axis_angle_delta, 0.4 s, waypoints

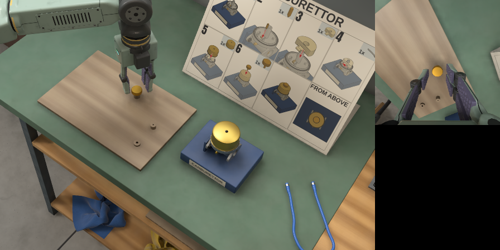R 725 -187 57, 0 0 -100, 65 -76 0, 39. Base. Camera -55 -486 1014, 59 12 -80, 29 -96 6

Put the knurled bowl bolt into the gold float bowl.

position: -0.1 0.1 -1.3; gripper: 1.7
base: 0.0 0.0 0.0
